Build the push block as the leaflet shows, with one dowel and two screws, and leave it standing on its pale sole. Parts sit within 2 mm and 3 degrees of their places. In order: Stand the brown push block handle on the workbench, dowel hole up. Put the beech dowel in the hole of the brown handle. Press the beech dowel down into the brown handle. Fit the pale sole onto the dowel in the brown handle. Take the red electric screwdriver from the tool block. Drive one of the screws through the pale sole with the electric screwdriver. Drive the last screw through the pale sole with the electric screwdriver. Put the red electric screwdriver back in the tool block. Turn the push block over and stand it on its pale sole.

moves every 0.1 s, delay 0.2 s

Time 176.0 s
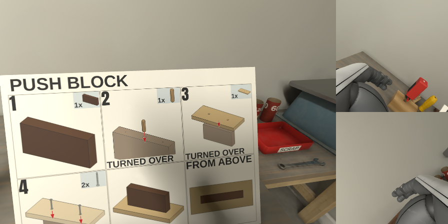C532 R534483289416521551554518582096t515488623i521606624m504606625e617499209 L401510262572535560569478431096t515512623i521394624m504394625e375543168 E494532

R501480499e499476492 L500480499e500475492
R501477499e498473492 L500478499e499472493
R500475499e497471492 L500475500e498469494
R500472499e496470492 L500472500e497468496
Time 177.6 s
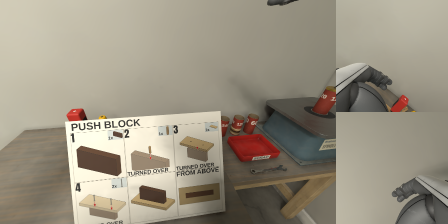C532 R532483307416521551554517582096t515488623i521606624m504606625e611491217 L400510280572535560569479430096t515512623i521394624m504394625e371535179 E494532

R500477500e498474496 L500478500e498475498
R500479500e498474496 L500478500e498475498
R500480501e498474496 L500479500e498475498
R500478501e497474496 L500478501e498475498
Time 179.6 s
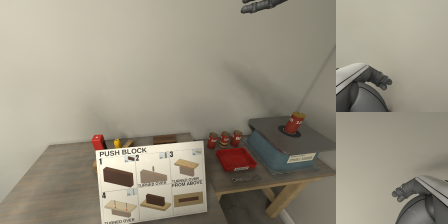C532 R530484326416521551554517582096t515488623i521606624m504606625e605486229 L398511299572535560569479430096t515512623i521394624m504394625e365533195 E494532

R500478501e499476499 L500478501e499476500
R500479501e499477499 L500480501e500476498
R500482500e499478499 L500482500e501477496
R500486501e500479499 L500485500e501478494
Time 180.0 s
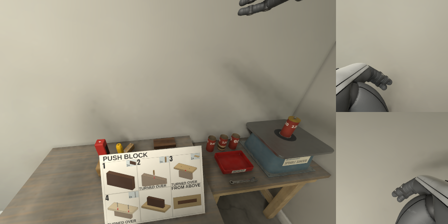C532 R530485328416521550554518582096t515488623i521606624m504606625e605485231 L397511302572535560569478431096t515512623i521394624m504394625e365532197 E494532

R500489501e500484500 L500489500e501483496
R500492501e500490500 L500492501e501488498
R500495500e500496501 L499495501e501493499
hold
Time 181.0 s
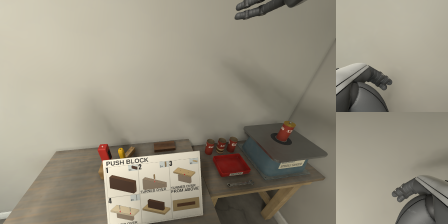C532 R530487330416521550554518582096t515488623i521606624m504606625e604485233 L397513304572535560569478431096t515512623i521394624m504394625e365530197 E494532

E569570
E566567
E544545
hold
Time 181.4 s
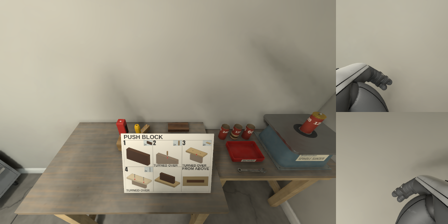C541 R547483325426521564567518572096t515488623i521606624m504606625e604481216 L411509321581535547556478420096t515512623i521394624m504394625e362527222 E504542

hold
hold
hold
hold
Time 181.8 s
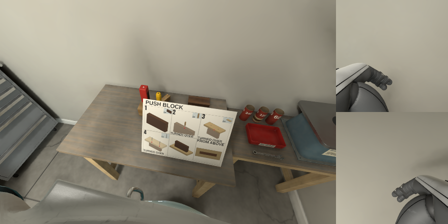C550 R561479318436521574577518561096t515488623i521606624m504606625e601478202 L426506335587535534543478412096t515512623i521394624m504394625e363523244 E512551

hold
R500501500 L500501500
R500506501e502506502 L500506500e501502498
R500513501e503515503 L500514500e501508496
R500521501e504523503 L501522501e502513495
R501527501e504526503 L501526501e502516494
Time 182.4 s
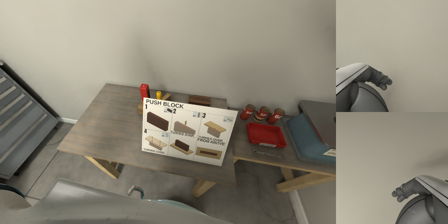C550 R561480318437521574577518561096t515488623i521606624m504606625e601477202 L427506335587535534543478412096t515512623i521394624m504394625e363522243 E512551

R500527501e504525502 L500526501e502518494
R500523500e503524502 L500523500e502518496
R500520499e503524502 L499521499e502519497
R500520499e503524502 L499520499e502519498
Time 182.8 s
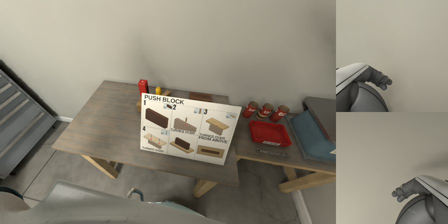C550 R561482317437521574577518561096t515488623i521606624m504606625e602478202 L426508334587535534543478412096t515512623i521394624m504394625e363520239 E512551

R500516499e503523502 L500516499e502518500
R499508499e502518502 L500509499e502513501
hold
R500499499
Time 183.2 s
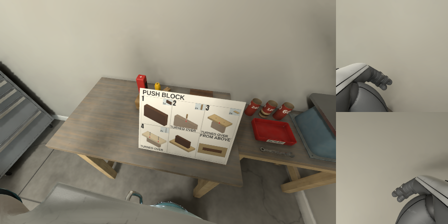C550 R560480314437521574577518561096t515488623i521606624m504606625e603479200 L426507331587535534543478412096t515512623i521394624m504394625e364519236 E512551

R500500499
hold
hold
L500500500 B500500501
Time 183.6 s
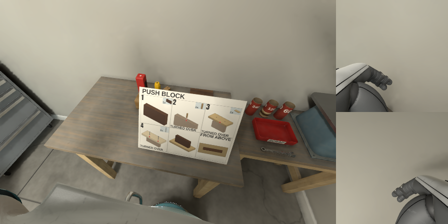C550 R560479314437521574577518561096t515488623i521606624m504606625e603481200 L426506331587535534543478412096t515512623i521394624m504394625e364519236 E512551

B502501506
B504503516
B507505526
B509507535
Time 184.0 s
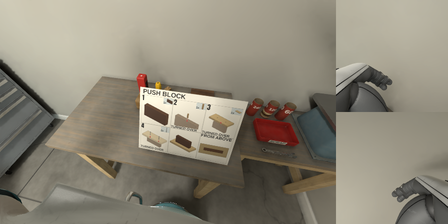C550 R560479314437521574577518561096t515488623i521606624m504606625e603481200 L426506331587535534543479412096t515512623i521394624m504394625e364519237 E512551

B511508544
B513510552
B515512559
B516513566
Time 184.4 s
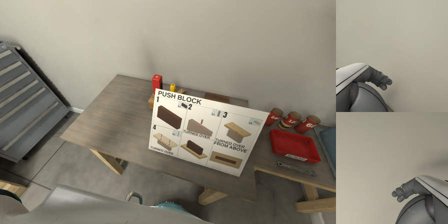C550 R560479314437521574577518561096t515488623i521606624m504606625e603481197 L426506331587535534543478412096t515512623i521394624m504394625e364519237 E512551

B517514571
B518514574
B519515577
B519516579
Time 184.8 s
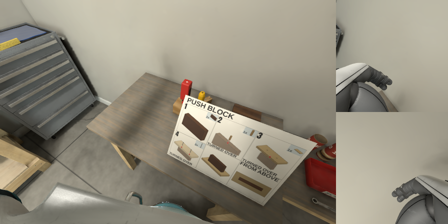C550 R560479314437521574577518561096t515488623i521606624m504606625e603481200 L426506331587535534543478412096t515512623i521394624m504394625e364519235 E512551

B519516579
B519515577
B518515575
B518514572
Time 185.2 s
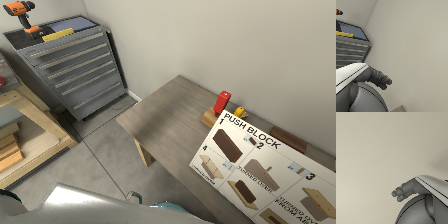C550 R560479314437521574577518561096t515488623i521606624m504606625e603481200 L426506331587535534543478412096t515512623i521394624m504394625e364519235 E512551

B517513567
B515512561
B513511555
B511509547
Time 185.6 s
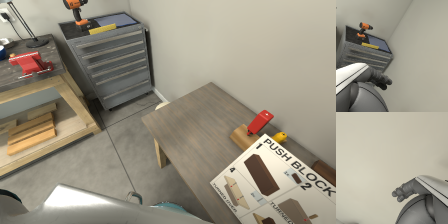C550 R560479314437521574577518561096t515488623i521606624m504606625e603481196 L426506331587535534543478412096t515512623i521394624m504394625e365519237 E512551

B510507538
B508505529
B505503520
B502502510
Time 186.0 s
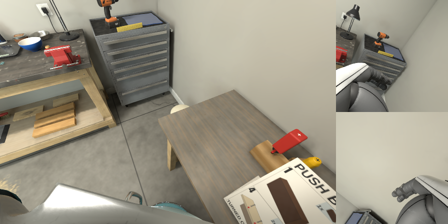C550 R560479314437521574577518561096t515488623i521606624m504606625e603481198 L426506331587535534543478412096t515512623i521394624m504394625e364519236 E512551

hold
hold
hold
hold
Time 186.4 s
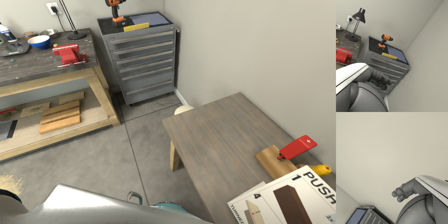C550 R560479314437521574577518561096t515488623i521606624m504606625e603481200 L426506331587535534543478412096t515512623i521394624m504394625e364519236 E512551

hold
hold
E492500
E470499
E439498
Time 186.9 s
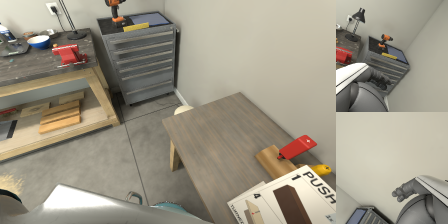C550 R560479314437521574577518561096t515488623i521606624m504606625e603481200 L425506330587535534543478412096t515512623i521394624m504394625e364519235 E512551

E406498
E379497
E362497
E355497
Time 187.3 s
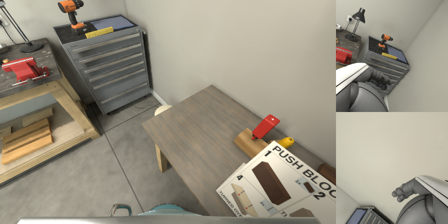C550 R534479328418521554557518580096t515488623i521606624m504606625e608481231 L401506307574535557566478428096t515512623i521394624m504394625e368519199 E496550

E360497
E377497
E404498
E438499
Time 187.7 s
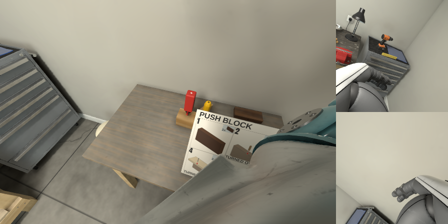C549 R470480332402521497500518598096t515488623i521606624m504606625e586481296 L374506237527535589595478479096t515512623i521394624m504394625e410520130 E461550

hold
hold
hold
hold
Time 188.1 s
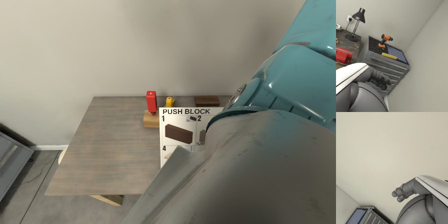C549 R444480322407521470474518595096t515488623i521606624m504606625e565481318 L376506204502535594597478506096t515512623i521394624m504394625e440520110 E445549

hold
hold
R505510504500495497500t500501500i500499500m500499500 L500502502500501501500t500499500i500501500m500501500
R511522509500490494500t500505501i500495501m500495500 L499505505500501502500t500494501i500506501m500507500
R517534516500485491500t500504501i500495501 L499507509499502503500t500489501i500512501m500512500
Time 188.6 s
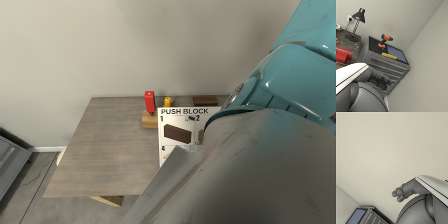C549 R443480321407522469472518595096t515488623i521606624m504606625e565481318 L377506203502535594597479507096t515512623i521394624m504394625e441520110 E445549

R521541519500481489500t500504501i500497501m501500500 L499507511499502504500t500486501i500514501m500512500
R523544519500480488500m500498500 L498509511499503505500t500487500i500512500m500512500
R524544518501481487500 L498511512499503506500t500492500i500506500m500507500
R526543518503485486500 L497513514499504507500t500487500i500508500m500505500
